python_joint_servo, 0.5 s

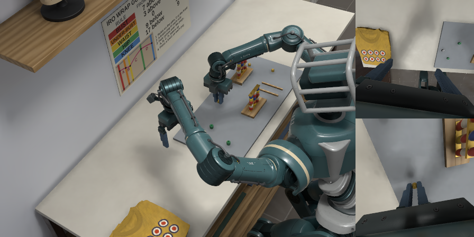R joints 107 10 -110 71 -69 80 -42, 530 -28 872, 1 0 -100, -99 -15 -1, 13. L joints -15 130 34 95 131 -98 26, 390 343 1087, 0 0 -100, 0 -100 0, 110. Torso joints 265. Base. Camera -439 1055 2289, 52 -46 -72, -73 -68 -10
right.servo_j([1.870, 0.174, -1.923, 1.240, -1.199, 1.395, -0.740])
right.gripper.move(0.013)
left.servo_j([-0.253, 2.274, 0.597, 1.666, 2.279, -1.718, 0.456])
left.gripper.move(0.110)
torso.move(0.265)
base.move(0.000, 0.000, 0.000)

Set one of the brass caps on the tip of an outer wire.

right.servo_j([2.058, 0.490, -1.878, 1.647, -1.155, 1.482, -0.650])
right.gripper.move(0.000)
